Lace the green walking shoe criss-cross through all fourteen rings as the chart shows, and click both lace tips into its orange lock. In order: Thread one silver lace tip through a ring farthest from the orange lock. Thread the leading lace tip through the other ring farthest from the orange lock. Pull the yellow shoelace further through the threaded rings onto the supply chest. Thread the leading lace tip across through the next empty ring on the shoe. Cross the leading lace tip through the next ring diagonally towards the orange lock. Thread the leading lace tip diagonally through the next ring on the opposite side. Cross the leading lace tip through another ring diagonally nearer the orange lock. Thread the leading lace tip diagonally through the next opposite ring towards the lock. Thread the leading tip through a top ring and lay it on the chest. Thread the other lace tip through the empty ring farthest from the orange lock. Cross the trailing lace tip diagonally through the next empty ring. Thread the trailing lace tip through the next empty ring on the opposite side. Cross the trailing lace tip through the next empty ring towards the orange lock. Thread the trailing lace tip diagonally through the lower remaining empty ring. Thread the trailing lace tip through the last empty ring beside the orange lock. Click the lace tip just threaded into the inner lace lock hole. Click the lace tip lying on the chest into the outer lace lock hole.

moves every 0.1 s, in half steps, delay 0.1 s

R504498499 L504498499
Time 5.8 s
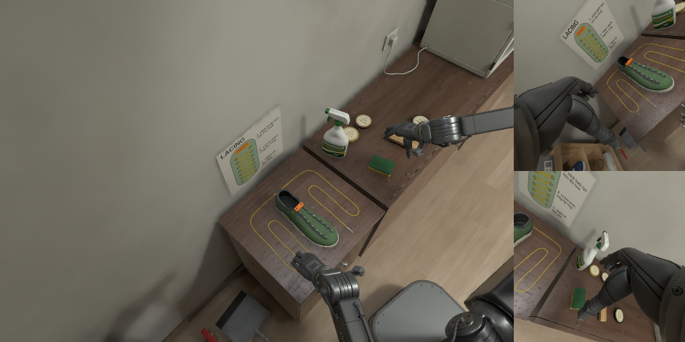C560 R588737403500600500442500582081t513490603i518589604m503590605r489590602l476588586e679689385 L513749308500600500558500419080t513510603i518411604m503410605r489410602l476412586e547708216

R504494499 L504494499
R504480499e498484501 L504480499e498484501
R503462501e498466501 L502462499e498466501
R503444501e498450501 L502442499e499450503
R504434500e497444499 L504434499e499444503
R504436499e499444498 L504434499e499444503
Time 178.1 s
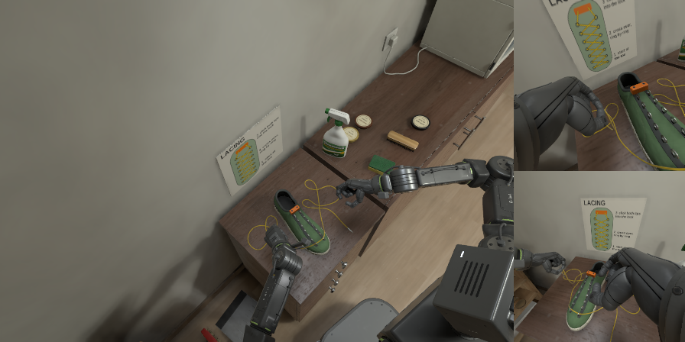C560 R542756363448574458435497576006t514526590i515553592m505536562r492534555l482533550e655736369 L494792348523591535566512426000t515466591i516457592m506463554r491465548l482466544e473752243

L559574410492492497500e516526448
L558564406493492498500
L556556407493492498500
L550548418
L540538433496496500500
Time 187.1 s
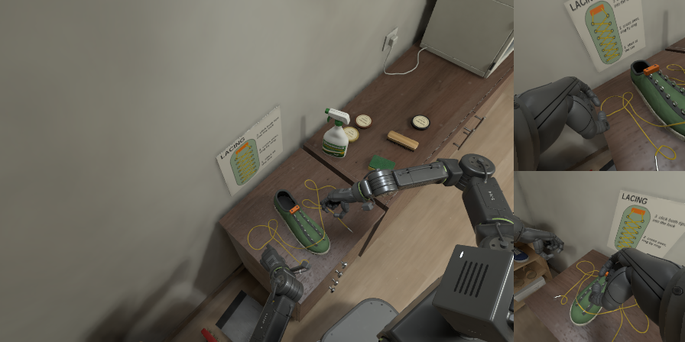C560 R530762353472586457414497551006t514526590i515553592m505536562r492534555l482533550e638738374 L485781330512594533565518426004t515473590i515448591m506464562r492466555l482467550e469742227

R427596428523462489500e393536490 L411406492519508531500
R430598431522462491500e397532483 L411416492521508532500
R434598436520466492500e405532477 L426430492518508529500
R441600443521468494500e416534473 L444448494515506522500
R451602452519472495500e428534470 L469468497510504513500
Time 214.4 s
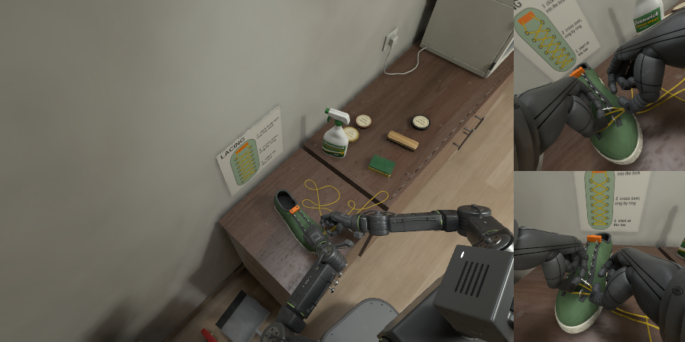C560 R531804358435570470447486583005t515526590i515552592m505536562r491533556l481534549e647772348 L523806354504598521551516415000t514468590i516456591m506463554r492466549l482466544e488766264

R510490505491500514500 L494486500474512521500
R510490505492500512500 L491486499481510516500
L493488498
L495492498493502505500
R502498499499500503500
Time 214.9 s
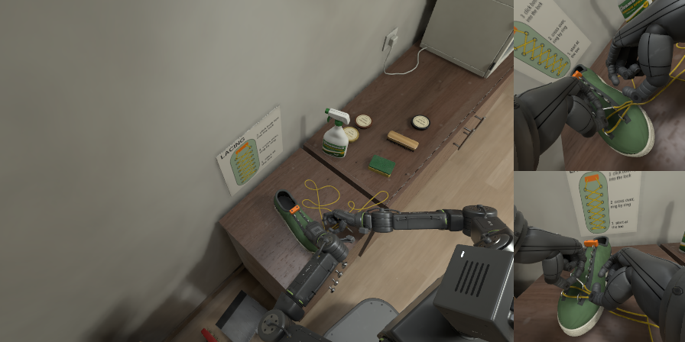C560 R532802359430563466448487584005t515526590i515552592m505536562r491533556l481534549e650771348 L521804354493600506543509410000t515468590i516456591m506463554r492465548l482466544e487763269

L499498498
hold
hold
R501490497 L502496499e487480511
R500482496 L499494498497498499500e480464521
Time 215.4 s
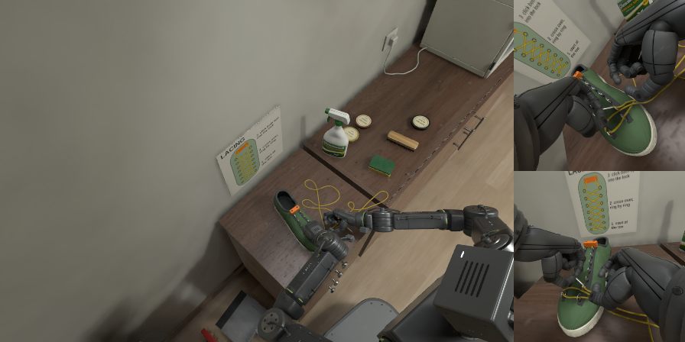C560 R532802360429562466448487584005t515526590i515552592m505536562r491533556l481534549e650771348 L521804354492600505543508410000t515468590i516456591m506463554r492465548l482466544e487762270

R499472496506502498500 L495490498e477462518
R495468498510504498500 L490488495e482472509
R492472497516506498500 L487486494
R491480495521506498500 L484486493
R491488495525506497500 L486486492504498494500
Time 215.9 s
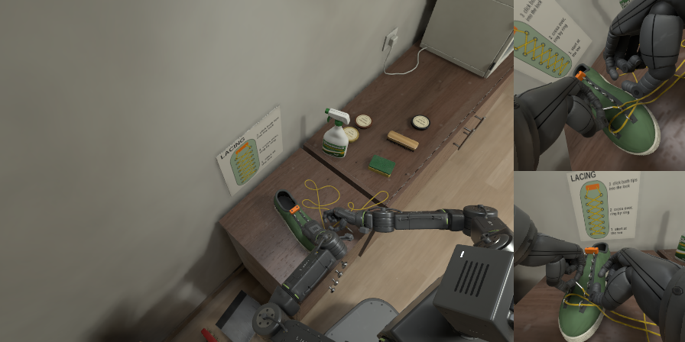C560 R531797359429565473450481584005t515526590i515552592m505536562r491533556l481534549e649772347 L519802353493600504544507410000t515468590i516456591m506463554r492465548l482466544e483757272

R490490495525506497500e486516486 L487488494508494486500
R490492497525506497500 L488490492513492478500
R490494495525506497500 L490492491517490472500
R490494495526506496500 L491492488520490469500
R491494495526506496500 L489492489520488469500
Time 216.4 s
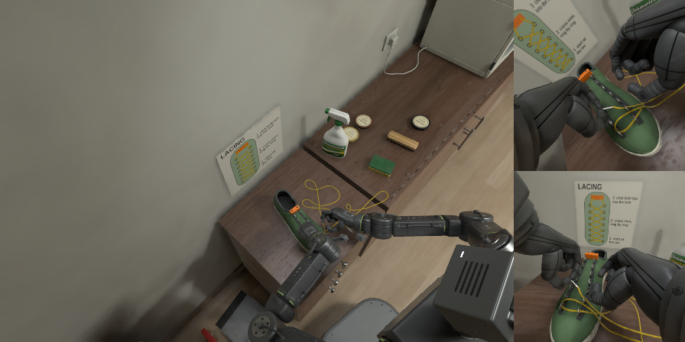C560 R529796360430570486452469582005t515526590i515552592m505536562r491533556l481534549e647775345 L517800352505599511549507413000t515468590i516456591m506463554r492465548l482466544e481757267

R491494495526506496500 L489494489519488467500
R492494497525506497500 L489494489519488467500
R490494497525508497500 L491494488519488467500
R492494497523506498500 L491494488520488469500e492504452
R492494497518506497500 L494496490517490472500
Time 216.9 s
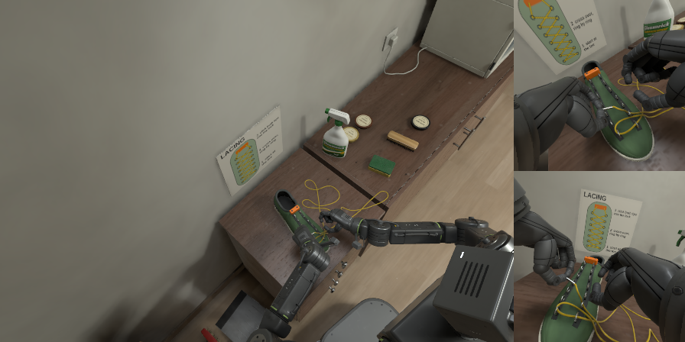C560 R527795360432573503455455577005t515526590i515552592m505536562r491533556l481534549e643779339 L516798351528593526558505419000t515468590i516456591m506463554r492465548l482466544e479760254

R494496496514504499500 L494496491515492477500
L498498494
hold
R502498499502500499500
hold
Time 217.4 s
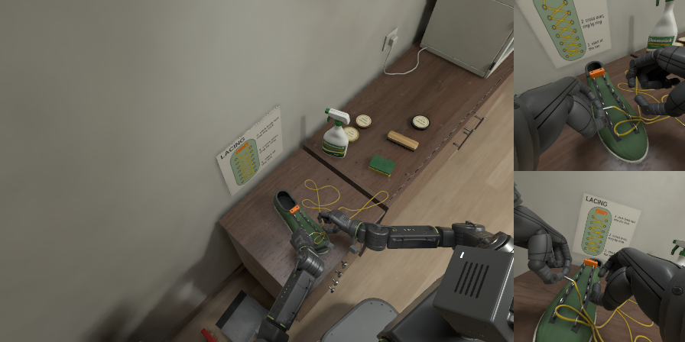C560 R526794360433574509456451575005t515526590i515552592m505536562r491533556l481534549e642780338 L515798350536588533561504421000t515468590i516456591m506463554r492465548l482466544e478760250

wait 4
L504500499
hold
hold
hold
R490500485501500497500
R478502472503500497500
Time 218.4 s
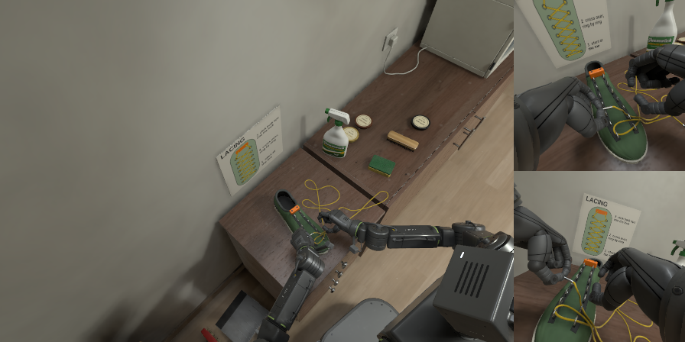C560 R527794360433574509456451575005t515526590i515552592m505536562r491533556l481534549e642780338 L515798350536588533561504421000t515468590i516456591m506463554r492465548l482466544e478760250

R465506460504500494500e458516486
R460510458506500493500e452518482
R463516467e457514484 Lt500497499
R472520483
R484516493
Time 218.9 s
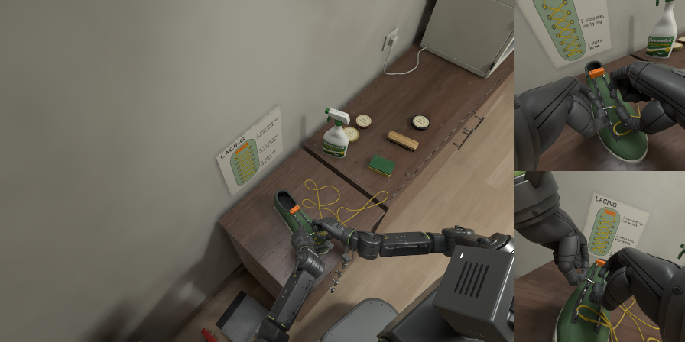C560 R520796353436576511454450574005t515526590i515552592m505536562r491533556l481534549e635783335 L515798350536588533561504421000t515468590i516456591m506463554r492465548l482466544e478760250

R493508498
hold
Rt500502500i500497500l501499501
Rt500505500i501495500
hold
Ri501495500
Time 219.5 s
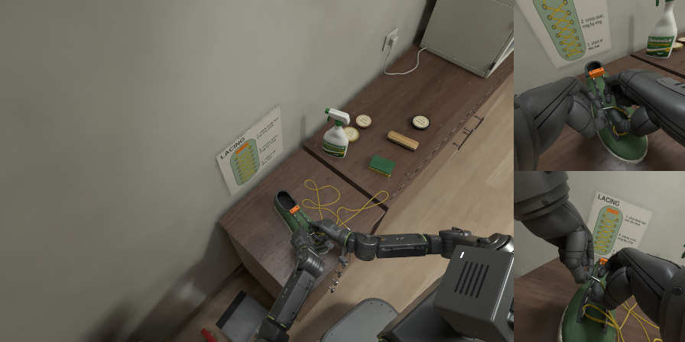C560 R518798353436576511454450573001t515529590i515549592m505536562r491533556l482533550e632784334 L515798350536588533561504421000t514468590i516456591m506463554r492465548l482466544e478760250

Rt500503500i500495500
Ri500495499
Rt500498500i500498499
Rt500502498i500497498r500501499
Rt501504497i501495497m500500498r500500497l500500498
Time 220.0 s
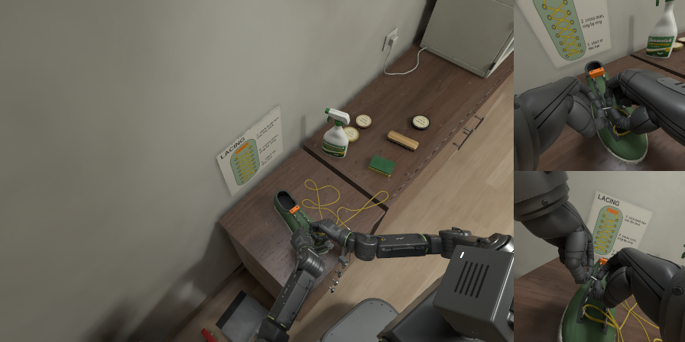C560 R518798353436576511454450573000t514531591i516545592m505536562r491533556l482533550e632784334 L515798350536588533561504421000t514468590i516456591m506463554r492465548l482466544e478760250

Rm500500497 Lt500499500i500501500
Lt500501500i500499500
Rt500503499i500497499m500500497r500500498l501500498 Lt500502500
Rr500500498 Lt500502500i500498500
Rm500500498l500501498 Lt500503500i499497500
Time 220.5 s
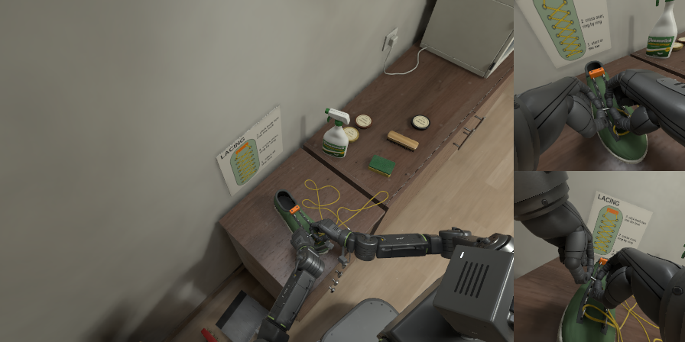C560 R518798353436576511454450573000t515531590i516544592m505536558r491533553l482533547e633784334 L515798350536588533561504421000t514469590i516455591m506463554r492465548l482466544e478760250

Rr500501499 Lt500504500i499494500m500500502r500500502l500500501
Rr500501499 Lt500503500m500501505r500500503
Lm500501506r500501503l501501504
Li500498501r500502503l500501503
L499498498m499500503r500502503l500500503
